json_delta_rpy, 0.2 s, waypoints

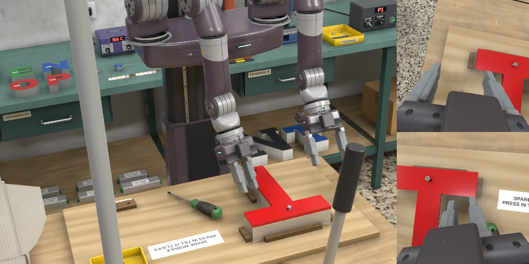R 498 -61 993, 47 14 -87, 28 -96 0, 24. L 493 177 1021, 57 1 -82, 1 -100 0, 76. Base. Camera 1752 -547 1854, -85 25 -46, 30 95 -5

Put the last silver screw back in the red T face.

{"right": {"position": {"x": -28.4, "y": -47.3, "z": 0.1}, "rotation": {"roll": 0.0, "pitch": 0.1, "yaw": -5.5}}}
